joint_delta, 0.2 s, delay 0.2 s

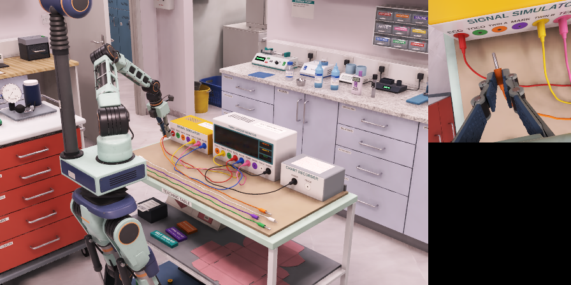R joints -64 57 -40 87 42 33 4, 562 366 106, 33 5 -94, 12 -99 -1, 13. Torso joints 432. Base. Camera -983 -1633 1036, 64 68 -36, 73 -69 0

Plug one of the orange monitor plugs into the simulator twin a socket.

R539577486406508530579487 B500500500
